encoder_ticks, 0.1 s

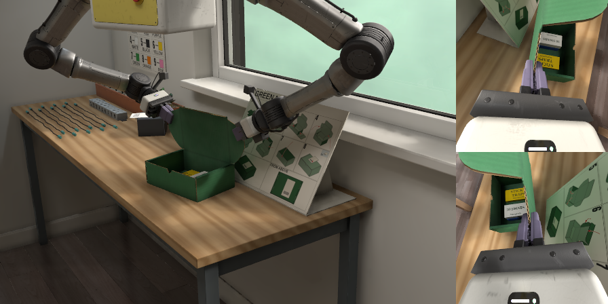R joints 39 53 -110 117 115 3 88, 215 -97 962, 5 87 -50, 100 -2 7, 2. L joints -26 49 -22 113 100 -47 82, 219 212 962, 6 -87 -50, -100 -3 -7, 2. Torso joints 577. Base. Camera -932 -1156 1421, 68 66 -31, 69 -73 -3
2495,2648,792,3380,3354,2079,3052,2,1758,2610,1800,3333,3185,1514,2984,2,577,0,0,2048

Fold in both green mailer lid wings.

2501,2646,781,3382,3359,2093,3052,0,1794,2663,1723,3335,3234,1584,2967,0,577,0,0,2048
